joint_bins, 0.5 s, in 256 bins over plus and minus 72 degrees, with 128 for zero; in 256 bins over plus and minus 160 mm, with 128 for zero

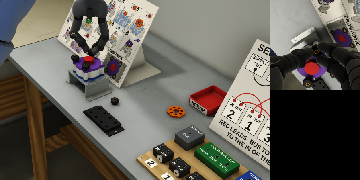R joints 142 8 -138 116 -36 31 -127, 652 7 133, 0 0 -100, 75 -66 0, 6, tips 0 -15 176, 15 14 178, -15 14 178. Torso joints 547. Camera -159 -977 832, 60 57 -56, 71 -70 5

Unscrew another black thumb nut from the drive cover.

131 125 123 129 135 129 83 0 128 128 128 128 128 128 128 128 128 128
